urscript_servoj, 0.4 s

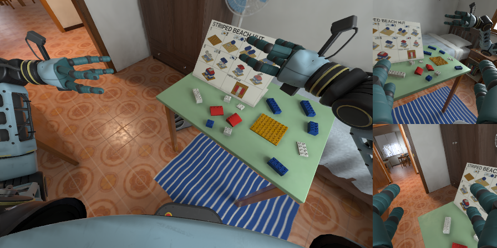R joints 22 54 -6 141 50 -47 129, 493 -139 1087, 82 57 -6, 54 -81 -23, 92, tips 19 -54 131, 19 54 132, -19 54 132, -19 -54 132. L joints 11 42 27 107 -58 90 -126, 431 281 1030, 29 -95 -13, -93 -31 21, 112, tips 19 66 131, 19 -66 131, -19 -66 131, -19 66 131. Torso joints 570. Base. Camera 124 9 1260, 58 7 -81, 12 -99 0
servoj([0.3910, 0.9445, -0.1044, 2.4688, 0.8661, -0.8123, 2.2518]) # right
rq_move(45) # right
set_thumb([0.019, -0.054, 0.131]) # right
set_index([0.019, 0.054, 0.132]) # right
set_middle([-0.019, 0.054, 0.132]) # right
set_ring([-0.019, -0.054, 0.132]) # right
servoj([0.1905, 0.7398, 0.4753, 1.8683, -1.0148, 1.5641, -2.1977]) # left
rq_move(0) # left
set_thumb([0.019, 0.066, 0.131]) # left
set_index([0.019, -0.066, 0.131]) # left
set_middle([-0.019, -0.066, 0.131]) # left
set_ring([-0.019, 0.066, 0.131]) # left
set_torso([0.570])
set_base([0.000, 0.000, 0.0000])

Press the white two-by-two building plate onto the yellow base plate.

servoj([0.2440, 0.6890, -0.2651, 2.4488, 0.2075, -0.9177, 2.3490]) # right
rq_move(130) # right
set_thumb([0.019, -0.029, 0.114]) # right
set_index([0.019, 0.037, 0.118]) # right
set_middle([-0.019, 0.037, 0.118]) # right
set_ring([-0.019, -0.037, 0.118]) # right
set_base([0.000, 0.000, 0.0001])
